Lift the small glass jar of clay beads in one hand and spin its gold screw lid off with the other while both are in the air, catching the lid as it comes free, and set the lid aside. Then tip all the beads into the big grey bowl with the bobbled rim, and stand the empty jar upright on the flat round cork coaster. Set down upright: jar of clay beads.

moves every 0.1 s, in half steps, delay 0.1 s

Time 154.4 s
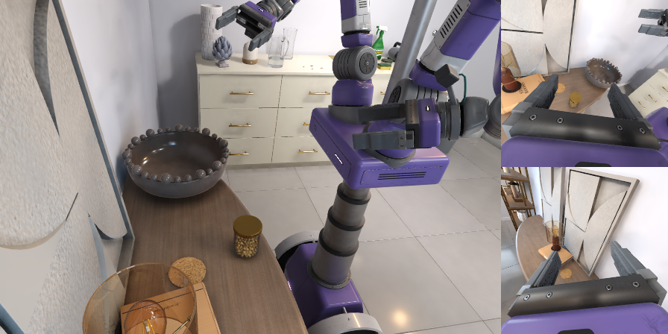C534 R492543455448523418417465543094e579495539 L555565380413533536535491593094e616493411

hold
R500506500 L500506500
R500520500e500518500 L500520500e501518498
R500536500e500536500 L500536500e500536500
R500544500e500544500 L500544500e499544502
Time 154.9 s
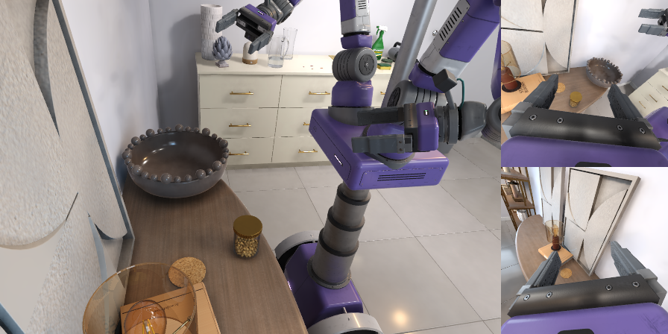C534 R492546455448523418417465543094e579496539 L555568380413533536535491593094e616494411

R500538500e502542501 L500538500e501542504
R500526500e504532501 L500526500e501530504
hold
hold
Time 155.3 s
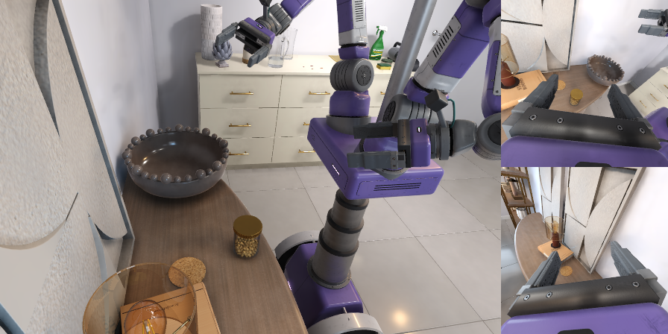C534 R492553455448523418417465543094e579505539 L555575380413533536535491593094e616503411

hold
hold
hold
R503512497 L497502501491502501500
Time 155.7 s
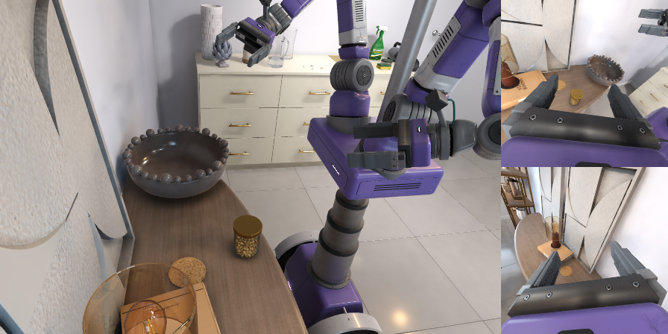C534 R492553455448523418417465543094e579505539 L555575380413533536535491593094e616503411

R506528494499498497500 L494504504482506503500
R512552489497496495500 L487506506467514504500
R516576484496494494500 L483510507453520508500
R520594477494494494500 L480512508442524510500
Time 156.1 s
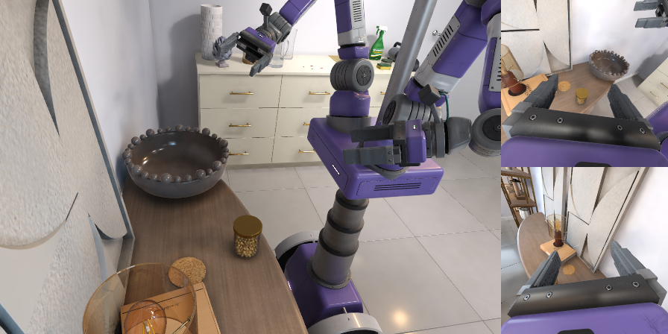C534 R494561453450523416415467542094e576505538 L553576381414537536541509591094e617503412

R521604475494492492500 L478514510436528510500
R523608476494492492500 L477514511434532510500
R525608476494492492500 L477514511434534508500
R525608475494492492500 L478512510434536508500
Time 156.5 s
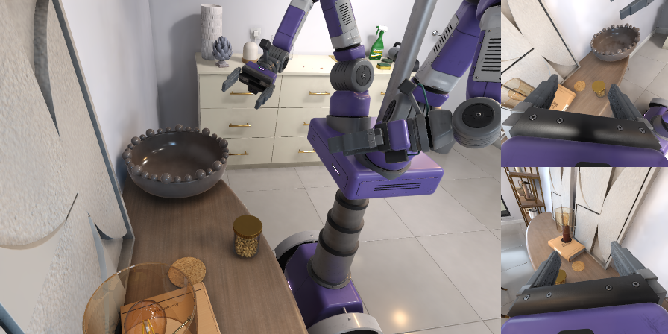C534 R500586447457521412411475538094e555511527 L548580384419548534558555560094e618502416

R523608474495492490500 L478512510436538510500
R523610474495492490500 L477514511438538509500
R521608473494492492500 L477514511439540507500
R521608475494492492500 L478512510439542507500
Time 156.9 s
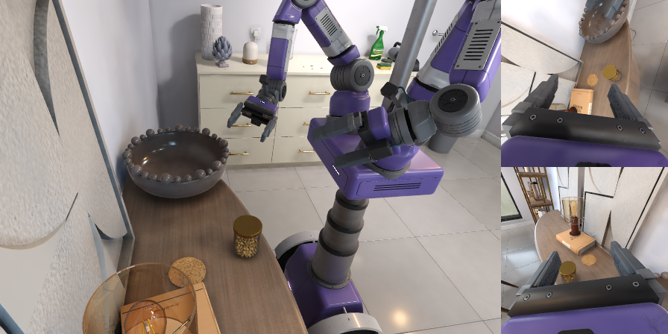C534 R504606442463521410408482534094e540521518 L543582386424557531564575517094e620502417

R521608475497492491500 L478512510441544508500
R523608474497492491500 L478514510443546507500
R521608473494492492500 L477514511444548505500e493500496
R519608473494492492500 L477512511446550505500e491500495
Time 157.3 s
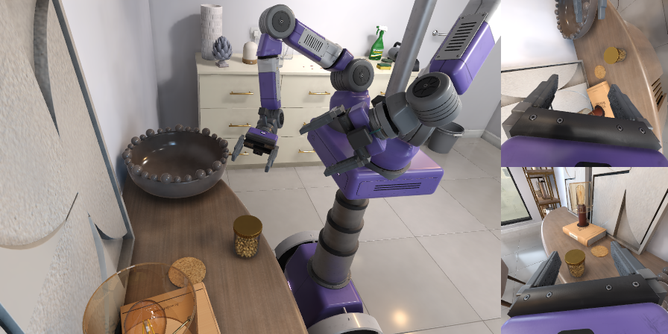C534 R508630436469519407405489529094e523542509 L538585388431567529556574463094e620502416

R518608472497490491500 L478512510448552506500
R515606473497492491500 L480512510450552505500
R513600473497492491500 L480512508453550503500
R509582478498494493500 L483510507461542504500
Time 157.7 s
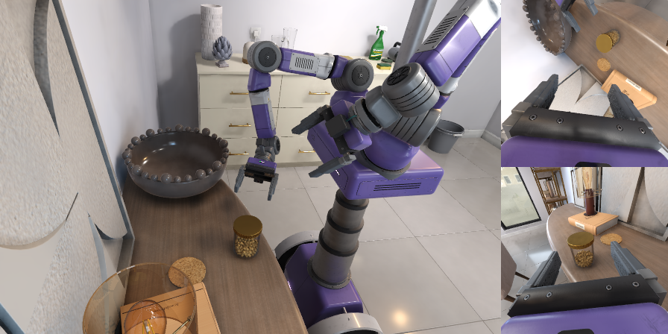C534 R512653430477518404403496523094e515567503 L534588390439575526530552420094e619503414

R506562483499496496500 L487508506472532503500
R504536489499498496500 L494504504483518501500
R501516496 L497500501492508499500
R498506499
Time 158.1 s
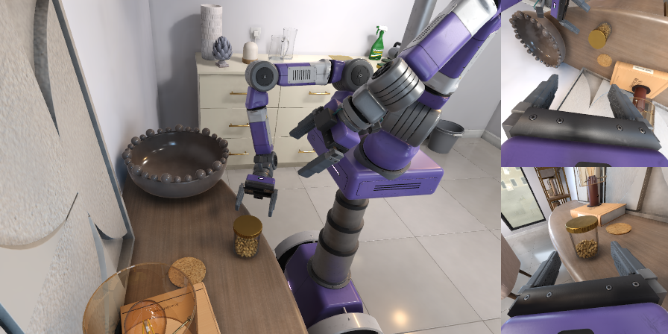C534 R513664427480517403402500520094e514582500 L531589391443579523511536407094e618503413

L500500500
R500500500
hold
R501500498
R497504489
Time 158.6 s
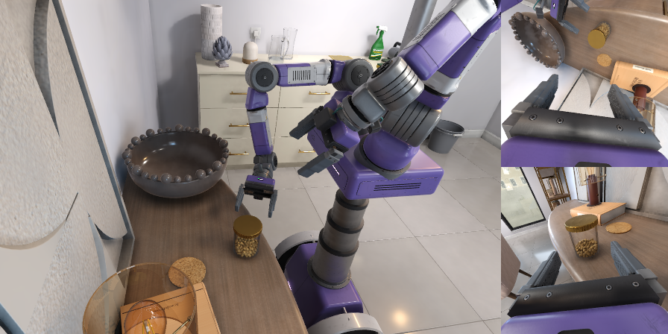C534 R513664427480517404402500520094e514582500 L531589391443579523511536407094e618503413

R495510477
R493518458e508518469
R490524440500498500500
R486524428
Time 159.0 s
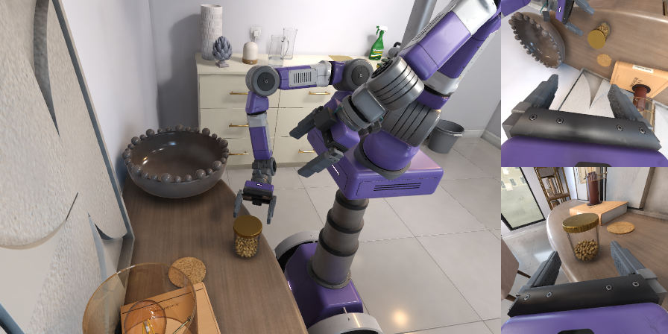C534 R512667420480517403402500520094e515584496 L531589392443579523511536407094e618503413

R484520425
R489512431
R490504442
R493500458
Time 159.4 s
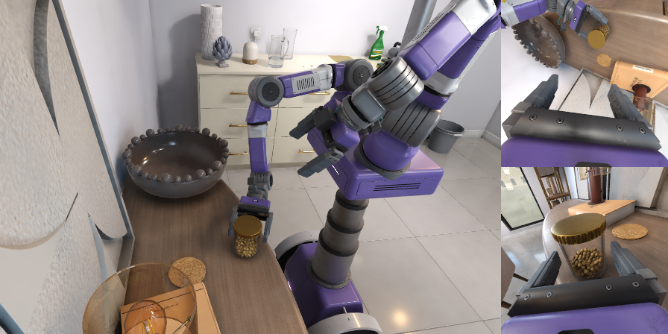C534 R508671404481517403402500519094e519590487 L531589391443579523511536407094e618503413

R494500473
R496500486
hold
hold
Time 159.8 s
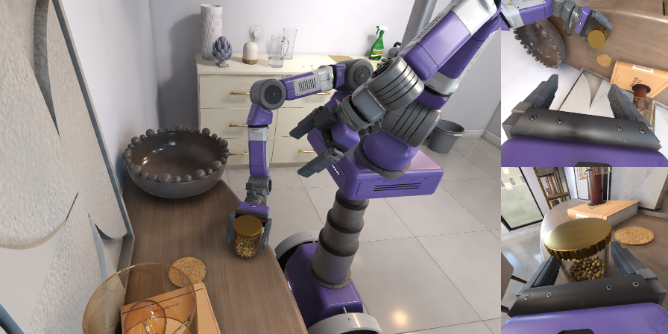C534 R507671400481517403402500519094e520591485 L531589391443579523511536407094e618503413

R501500503500500500460
R500500500500500500460
R498500499500500500460
R501500498500500500460
R500502500500500500490
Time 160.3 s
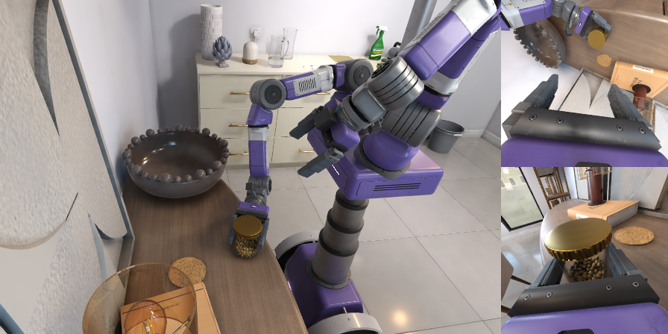C534 R507671400481517403402500520078e520591485 L531589391443579523511536407094e618503413

R500502500500500500490
R500502500500500500490
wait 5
R500492500 L495502503496506501500
R500478500e499476496 L491504503487516500500
R499454497 L485508508477528501500
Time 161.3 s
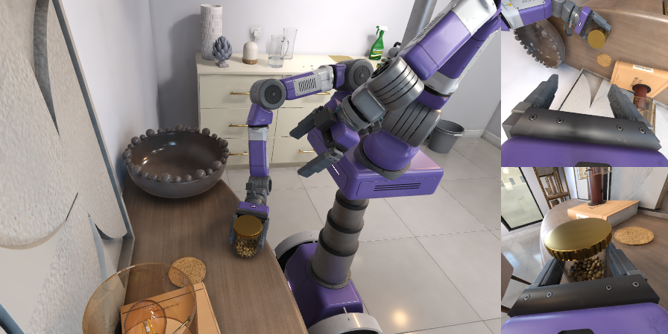C534 R507670400481518403402500520078e520589484 L531589392444579523508534406094e617503412

R497436497 L480512510470540501500
R494422498 L474516515464552501500
R494416498500500500500 L472516514460558500500
R492420498 L470518513458562499500
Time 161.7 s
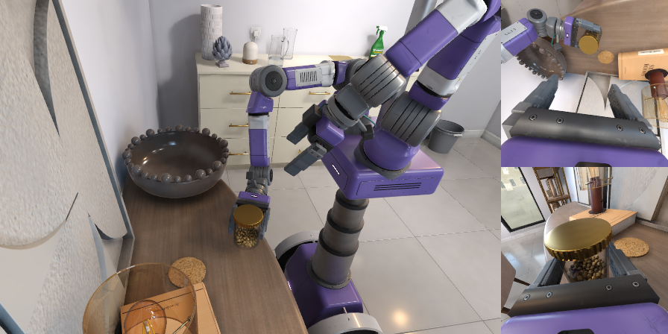C534 R507656400481518403402500520078e519575486 L526592394450584521477511403094e613504407

R492428498 L470518513460562500500
R492446498 L472518514463564498500
R494464498 L472518514465564499500
R496482499 L472522514467564498500
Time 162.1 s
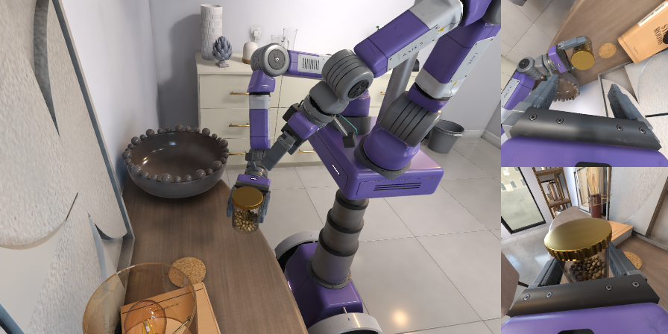C534 R505643399481518404402500520078e519565489 L521595397459590517440488421094e608505402

L472522514468566496500
L473522512470568494500
L475524511472568495500
L477526511475568494500
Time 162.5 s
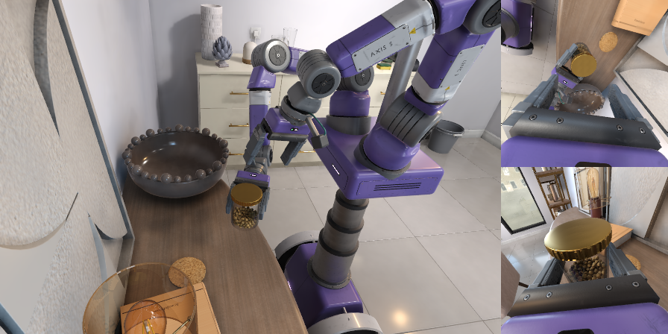C534 R505641399481518403402500520078e519564489 L515600400469594513410476464094e598509396

L477526511475568494500e452528472
L478528510477568493500
L480530508480570491500
L482532509482570490500
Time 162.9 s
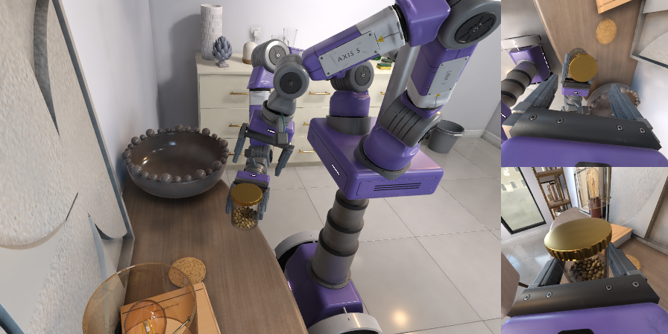C534 R505641399481518403402500520078e519564489 L510606402480598509404479518094e588515390

L484532510484570491500
L489534507487570489500
L492536504487570489500
L495534503490564491500
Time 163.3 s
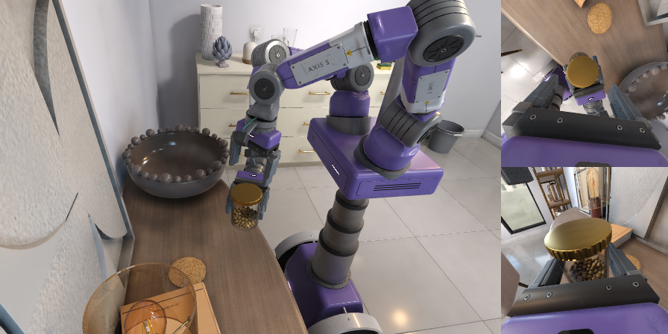C534 R505641399481518403402500520078e519564489 L506613404491600504426491566094e577522386

L497528503493554489500
L500520500496538492500
L500512500497522497500
L500506500498510499500
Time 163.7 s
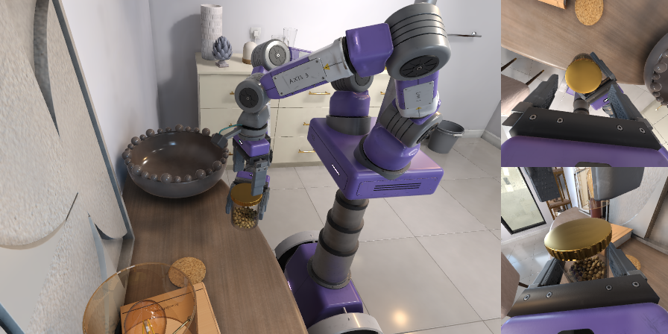C534 R505641399481518403402500520078e519564489 L506619404499600501458499591094e570527384

hold
hold
hold
L503508499
L503520499
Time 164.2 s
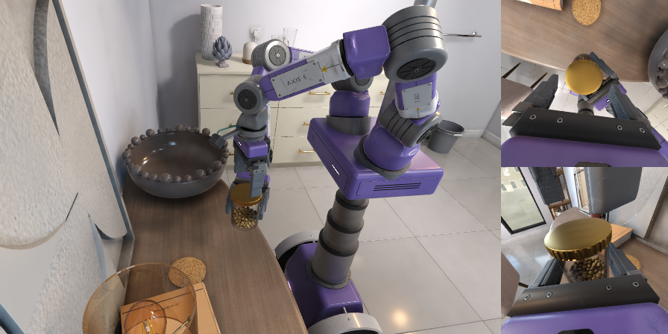C534 R505641399481518403402500520078e519564489 L505620404500600500462500592094e570528384

L502534501501500498500
L500542500
L500538500
L502526501500500500460
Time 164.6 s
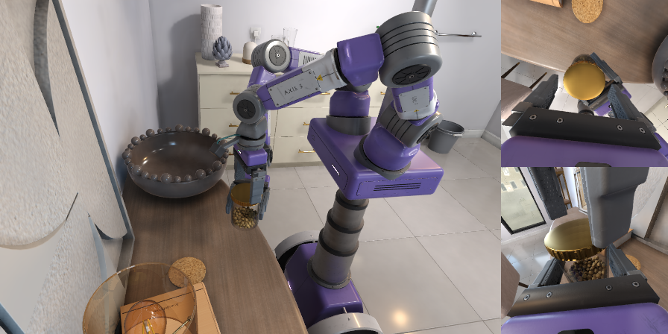C534 R505641399481518403402500520078e519564489 L506626404501600500462500592094e567531383

L502512501500500500460
L500504500502500501460
hold
L500500500500500500460
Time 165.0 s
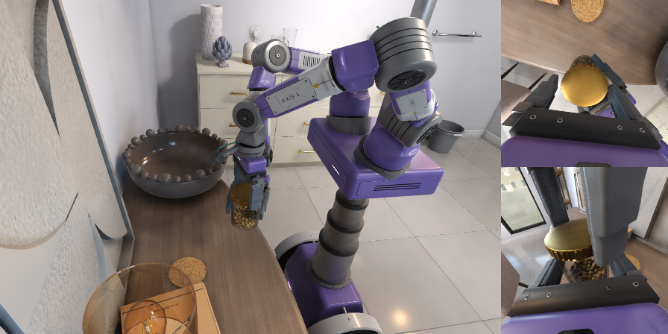C534 R505641399481518403402500520078e519564489 L506630404501600500462500592090e566532382

L500500500500500500490
L500500500500500500490
L500500500500500500490
L500498500500498500500
L500498500500492500500
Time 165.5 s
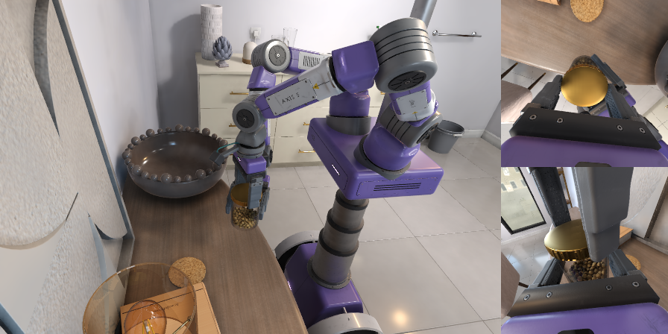C534 R505641399481518403402500519078e519564489 L506630404501600501461499592080e566532382

L500500500498482499500
L499500502498454499500
L500500500500422500500
R497498501 L500498500500400500500
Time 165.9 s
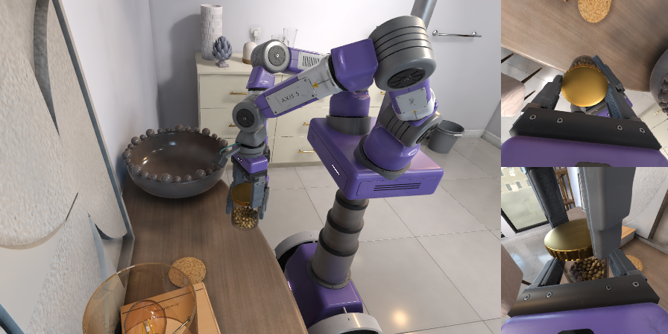C534 R505641399484517403401501516078e519564490 L506630404501600500444500583080e566532383

L500498500498388499500
R498498499500506500500 L500498500498386499500
R500500500 L501500498498388499500
L501498498498388499500
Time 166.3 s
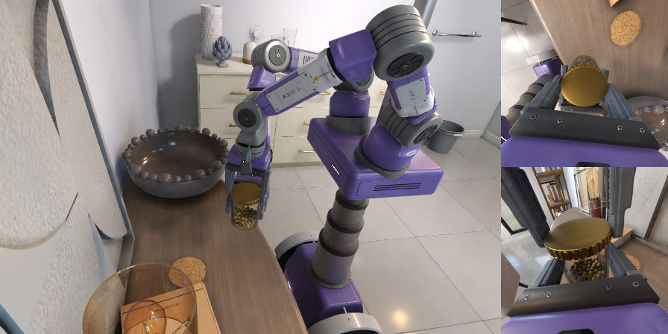C534 R505641399480517403402500520078e519564489 L506630404500600501402500518080e565528387

L500498500498388499500e497490516
L500498500501390498500
L500498500501390498500
L500498500498388499500
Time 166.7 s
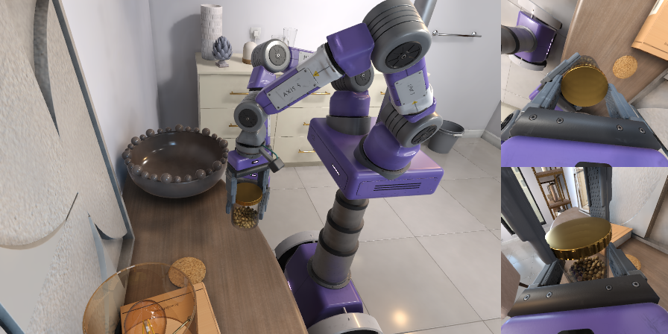C534 R505641399481518404402501520078e519564489 L506630404500600501420501440080e564526391

L500498500498388499500
L500498500501390498500
L500496500501390498500
L500496500500390500500
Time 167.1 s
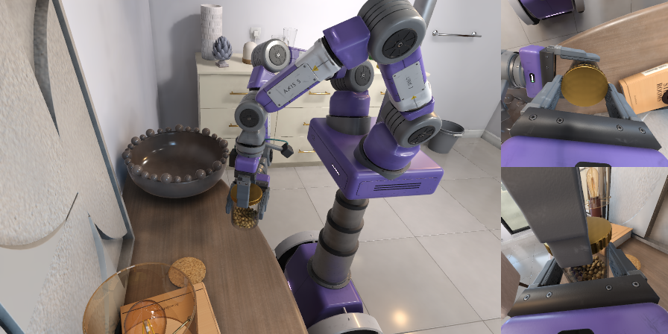C534 R505641399481518404402501520078e519563489 L506629404500600500499500400080e563523398

L502496501500390500500
L500496500501388498500
L500496500501388498500
L500496500500390500500
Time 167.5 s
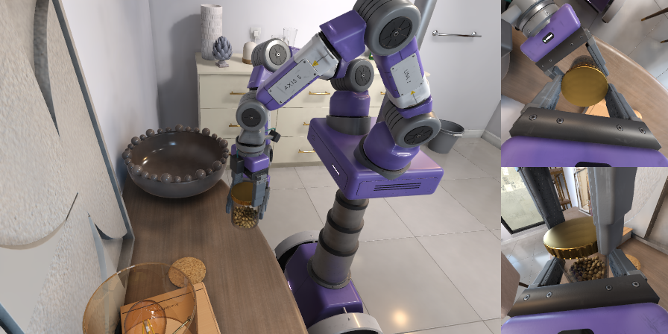C534 R505641399481518404402500520078e519563489 L506629404500600500565500424080e562521402

L500496500500390500500
L500494500500390500500
L500494500500388500500
L500494500500388500500
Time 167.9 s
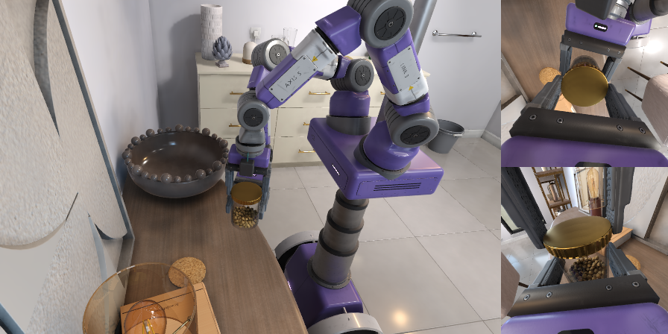C534 R505641399481518404402500520078e519563489 L506629404500600500600500496080e561520408

L500494500500390500500
L500494500500396500500e496496524
L500496500500408500500
L502500501500434500500
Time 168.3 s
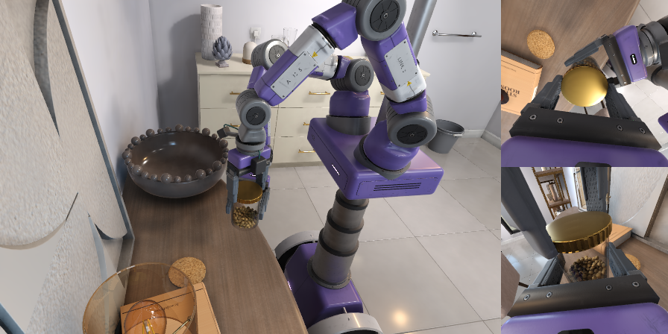C534 R505641399480518404402500520078e519564489 L506628404500600501573500568080e560519414

L502500501498460499500
L502500501499482497500
hold
L501500498500500500500
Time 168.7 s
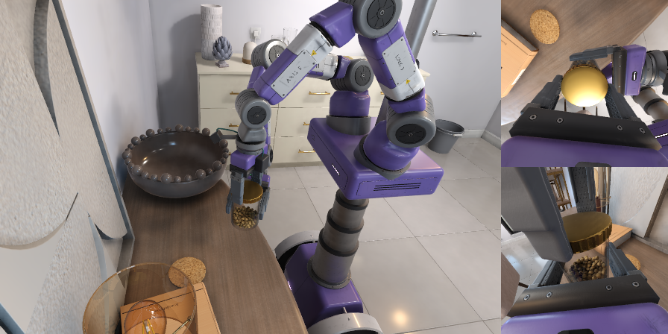C534 R505641399480518404402500520078e519564489 L506628404501600500553499585080e559519417

hold
R500498500 L500498500
L500490500
R497498503 L500480500500502500500
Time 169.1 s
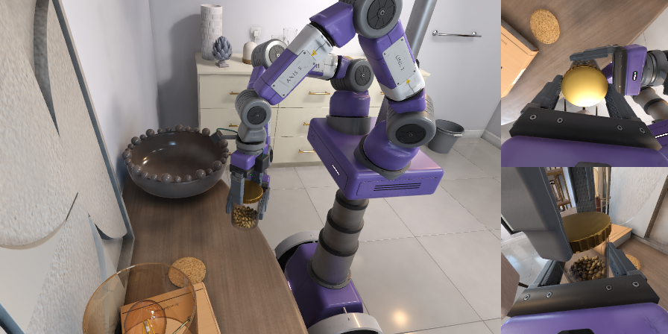C534 R505641399480518404402500520078e519564489 L506627404500600500553500585080e560518417

R489494515503502503500e504484501 L502458501500506500500
R475488530506504506500 L502444501500510500500
R460482550508508509500 L504450501500516500500
R444478568511510512500 L506474500500520500500
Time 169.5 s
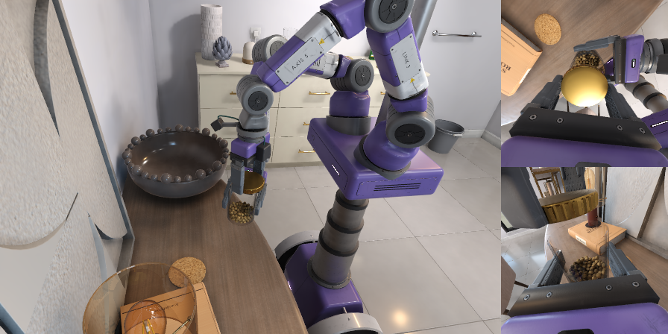C534 R501639404478520405403497522078e520561490 L506618404500600500558500582080e564515417

R431476581515512513500 L508520502500524500500
R428474584516514516500 L508564502500526500500
R429478588516514516500 L506596500500526500500
R426480590517512514500 L504608499502524501500
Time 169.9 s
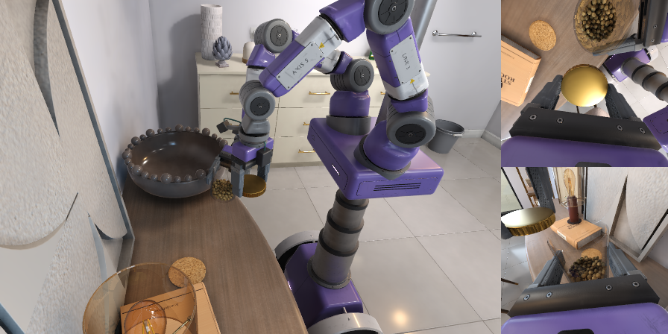C534 R487634421466527410406484530078e521551499 L508625404500600500572500570080e563516416

R426482590517512512500 L504612501502524501500
R424484589517512514500 L502612501499526502500
R426486590518512514500 L502614501499524502500
R426488591518512514500 L500612500499520502500
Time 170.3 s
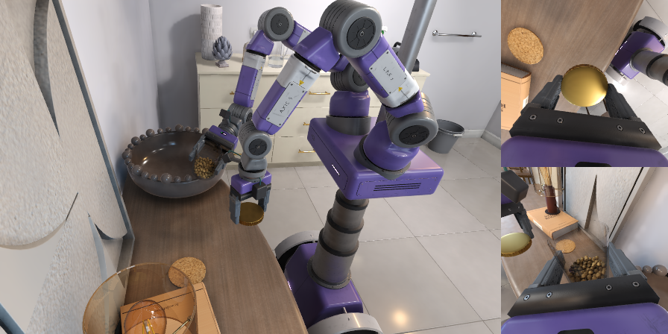C534 R469631443454535418412469536078e523543511 L508653404500600500584500553080e548531413

R426488590518512514500 L500606500499514502500
R428492592519512513500e504490520 L500598500500510500500
R426492591519512513500 L500582500
R426496591520512511500 L500568500
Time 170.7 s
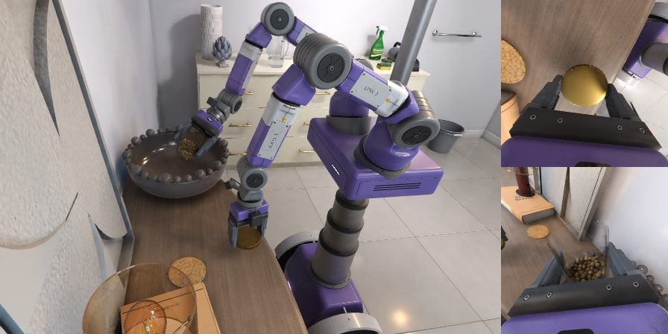C534 R454629463444541428419455537078e524540516 L508674404501600500588500547080e538547411

R428498592520512511500 L499548502
R428498592522510511500 L502530501
R428500592522510511500 L500514500
R431502589520510511500 L500506500
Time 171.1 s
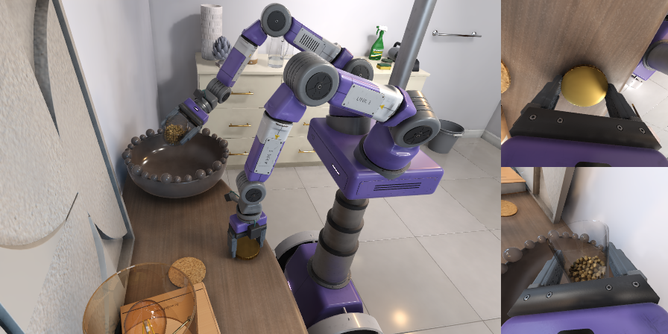C534 R440629480437547438425445536078e523542519 L508682404500600500588500547080e535553411

R442502574516508508500 L500502500
R456502557513506506500
R474500536509504505500
R487500519 L500500500502500501514
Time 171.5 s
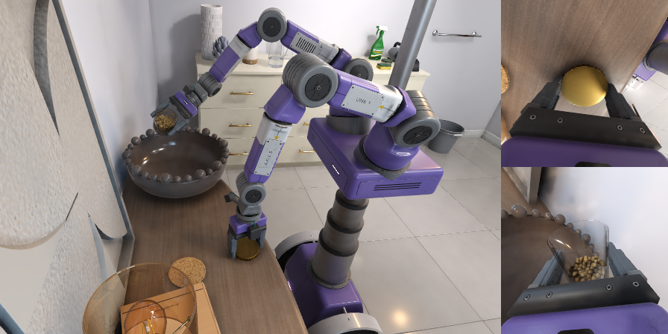C534 R429630495431549447430437533078e521546522 L508682404500600500588500547080e535554411

R494498504502502501500
hold
hold
hold
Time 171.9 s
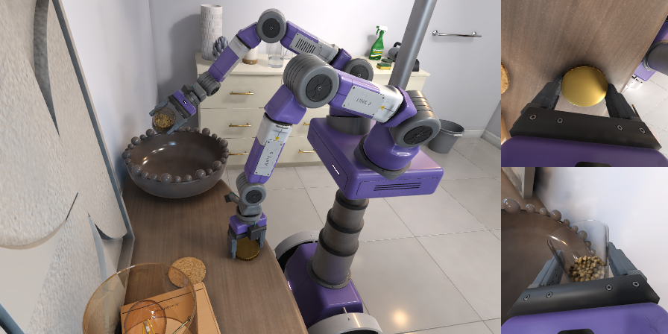C534 R428630496430550449430436533078e521547523 L508682404500600501588500547087e535554410

hold
hold
hold
R500500500505496504500 L500490500
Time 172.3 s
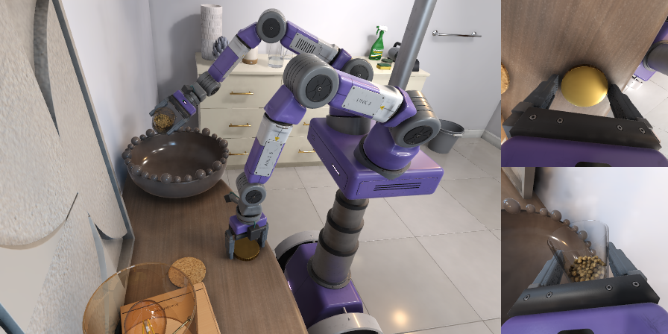C534 R428630496430550448430436533078e521547523 L508682404500600501588500547094e535554410

R503500499510492508500 L500476500499500502500
R503502499518486514500 L500456500501498504500
R504504499527482521500e497502482 L501440498502496507500e531446483
R505508497534476526500 L500426494506492513500e546434469
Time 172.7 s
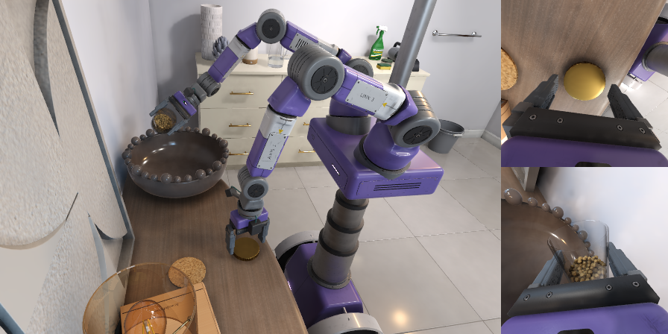C534 R428630496430550448433428521078e521547522 L508675404498600501588502548094e537549410

R506508496539472530500 L501418492511488518500e557430460
R506508496541472530500 L503416484512486521500e569434449
R507508498539474530500 L505420478514484521500
R506508496537474527500 L508424469514484521500
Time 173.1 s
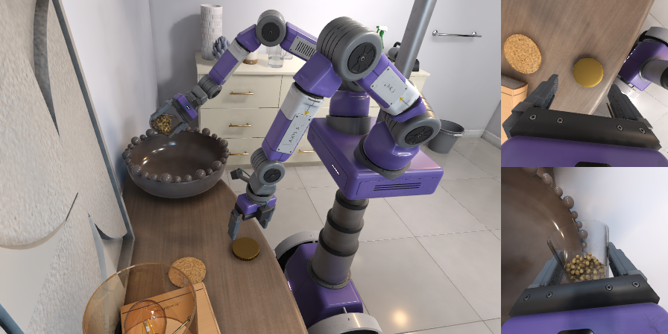C534 R429632495430550448449415486078e520548518 L508658402484598508583509556094e549535402

R503506497536474526500 L510426463516484522500
R503504499532476525500 L513430460518484523500
R502504501530478523500 L515432454518484523500
R502502501529480522500 L517436449518486523500
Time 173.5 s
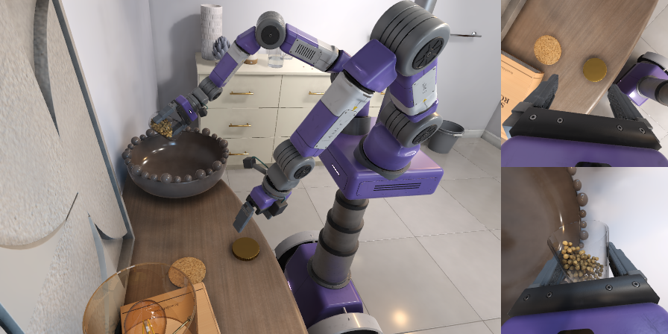C534 R430634495430550448471415457078e520549515 L511642394466593516573515567094e569526387

R500502500527482521500 L521440444518486523500
R500502500527482519500 L521444442520486521500e597500460
R500502500527480519500 L522446440520486521500
R499502502527480521500 L521448437520486521500
